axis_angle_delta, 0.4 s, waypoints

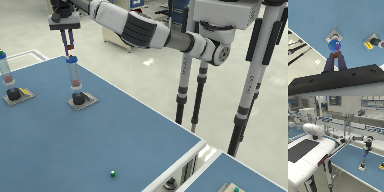R 533 -494 274, 1 1 -100, 73 -68 0, 12. Base. Camera 1116 260 642, -69 -46 -56, -56 83 1

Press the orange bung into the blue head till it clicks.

position: 0.0 0.0 -0.4; rotation: -0.92 0.38 0.08 0.1; gripper: 0.0
base: 0.0 0.0 0.0
